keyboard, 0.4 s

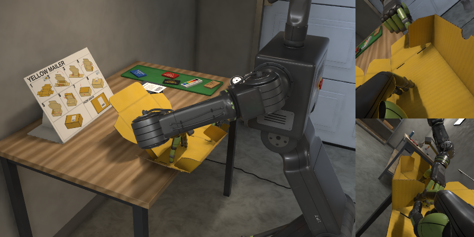R 170 821 1413, -27 92 -28, -56 -39 -73, 0, tips 33 78 94, 29 109 121, 6 40 64, -10 38 58, -22 38 54. L 12 840 1259, 1 100 3, -43 3 -90, 96, tips 15 11 122, 21 -105 125, 4 -107 125, -13 -107 122, -28 -103 103. Base. Camera 1655, 1 48 88, 100 -1 0

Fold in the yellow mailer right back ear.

R> d34 r1 w47 i2 e8 j1 L> x9
